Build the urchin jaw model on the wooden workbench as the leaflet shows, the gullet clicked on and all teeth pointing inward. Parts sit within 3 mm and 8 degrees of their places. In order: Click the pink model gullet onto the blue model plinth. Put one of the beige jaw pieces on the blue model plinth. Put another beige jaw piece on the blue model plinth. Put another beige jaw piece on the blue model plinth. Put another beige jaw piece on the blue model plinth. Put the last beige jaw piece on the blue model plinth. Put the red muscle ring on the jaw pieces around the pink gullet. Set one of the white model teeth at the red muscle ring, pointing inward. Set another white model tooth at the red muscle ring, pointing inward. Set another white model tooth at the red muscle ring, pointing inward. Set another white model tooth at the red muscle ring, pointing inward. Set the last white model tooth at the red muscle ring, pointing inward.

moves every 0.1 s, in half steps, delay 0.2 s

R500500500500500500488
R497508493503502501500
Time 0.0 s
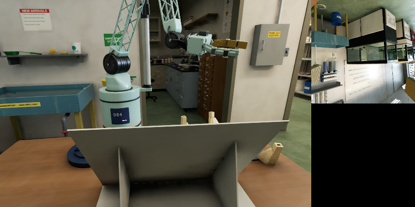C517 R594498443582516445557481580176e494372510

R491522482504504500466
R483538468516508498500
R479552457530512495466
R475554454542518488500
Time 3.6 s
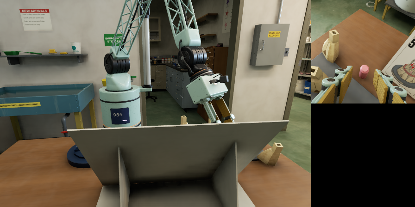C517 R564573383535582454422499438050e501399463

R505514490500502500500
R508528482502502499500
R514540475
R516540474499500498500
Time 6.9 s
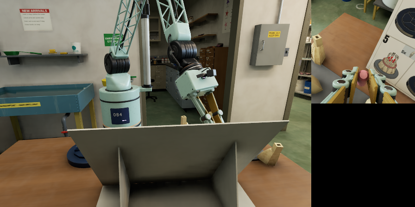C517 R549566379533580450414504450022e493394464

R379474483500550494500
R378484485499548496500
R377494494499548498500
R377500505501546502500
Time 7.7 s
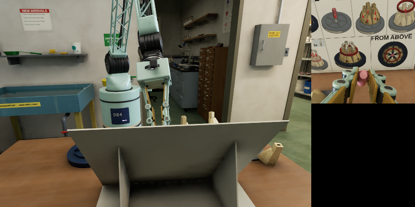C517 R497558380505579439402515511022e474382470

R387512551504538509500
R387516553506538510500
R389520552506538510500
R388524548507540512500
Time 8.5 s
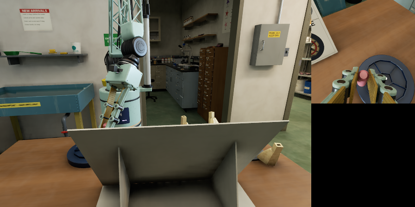C517 R448565401469582452421505561022e465380469

R452532510505512507500
R478528504
R494518500
hold
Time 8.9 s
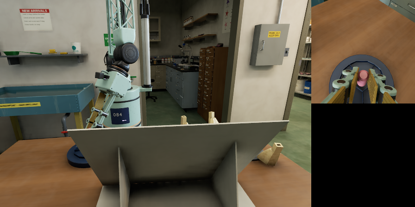C517 R433571404460583460429500570022e460385461

hold
hold
R497512499
R497522499
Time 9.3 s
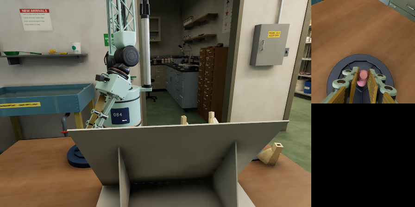C517 R433573404459582460429499570022e461387458

R497526497498500501500
R498522501
R499520498
R499516498
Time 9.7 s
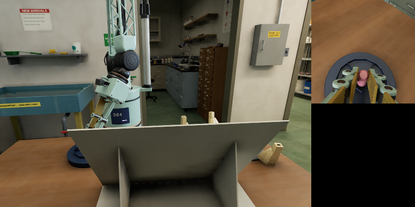C517 R432577404459582460429499571022e462390454

R499510498
hold
hold
R499506498
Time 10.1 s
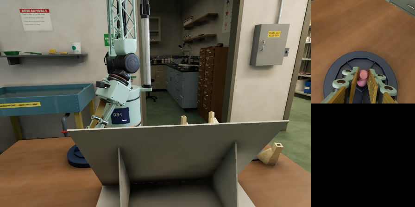C517 R432579404459582460429499571022e463392451

R500502500
R500500500
R500498500
hold
hold
R500498500500500500517
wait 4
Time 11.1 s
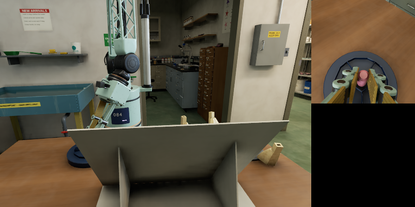C517 R432579404459582460429499571022e463392451

hold
hold
hold
R503494503
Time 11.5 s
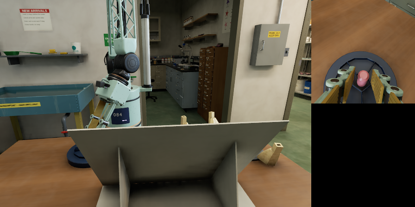C517 R432578404459582460429500571039e463392452

R510480509
R518460514499498498500
R527440515495496498500
R549442515495488498500
R585464520501476497500
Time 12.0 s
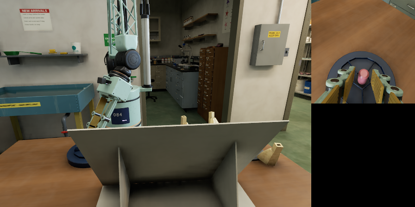C517 R435574405460582459429500570039e463388457

R608484522506466498506
R616490523506462498500
R616490523505462496500
R617490525506462493500
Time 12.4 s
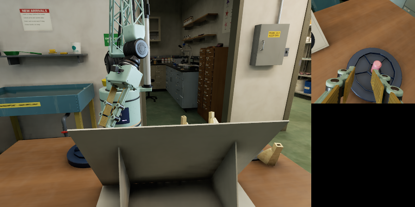C517 R451565410468582453418502557039e468380472

R614490528506462493500
R613490531507462495500
R614490539507460495500
R612490544507460495500
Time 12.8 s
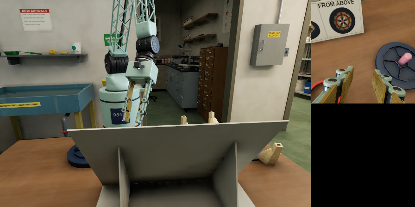C517 R477562416483584448406501533045e477376482

R608490550507460495500
R605490555507460495500
R599488562507462495500
R596488565507462495500
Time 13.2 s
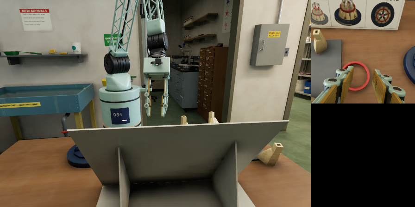C517 R501560425497586448400500505045e483374493

R587490563505466496500
R571494554505474496500
R552502540505482496500
R531512524504490499500
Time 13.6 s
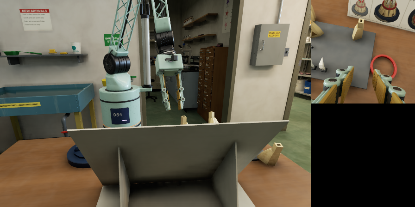C517 R521558439510587451402500479045e487371503

R517514511504494499500
R507508502
R500500500
hold
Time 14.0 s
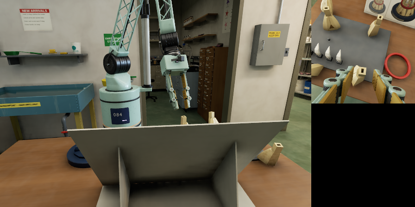C517 R529560446514587453404500471045e491372505

hold
R503512490
R504526483501500502500
R506536478
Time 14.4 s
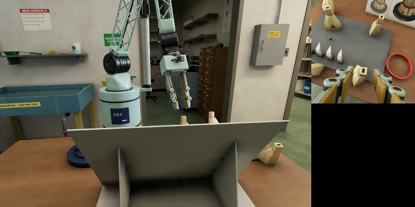C517 R529560446515588454404501471045e490372505

R507538480
R507530484
R505520490
R500508496
